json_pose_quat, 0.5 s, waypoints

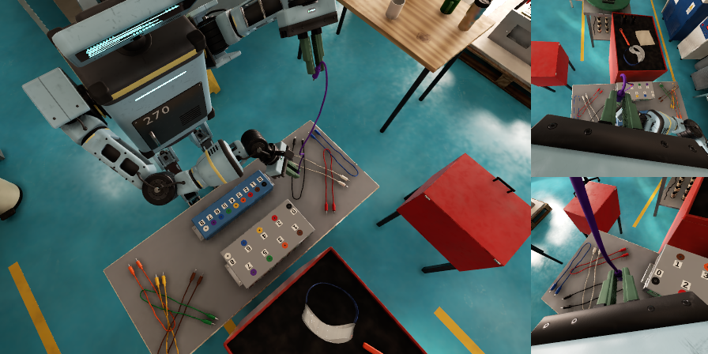R 505 213 246, 56 43 -71, 63 -78 2, 11. L 453 249 677, 64 -18 -75, -26 -96 0, 11. Base. Camera 734 -132 1149, -29 26 -92, 63 77 2
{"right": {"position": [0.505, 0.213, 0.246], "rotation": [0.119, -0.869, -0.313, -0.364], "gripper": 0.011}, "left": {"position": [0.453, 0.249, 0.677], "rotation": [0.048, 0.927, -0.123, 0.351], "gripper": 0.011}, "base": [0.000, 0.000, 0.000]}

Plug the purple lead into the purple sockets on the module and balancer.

{"right": {"position": [0.596, 0.028, 0.245], "rotation": [0.077, -0.900, -0.207, -0.375], "gripper": 0.001}, "left": {"position": [0.491, 0.184, 0.539], "rotation": [0.039, 0.958, -0.148, 0.242], "gripper": 0.000}}
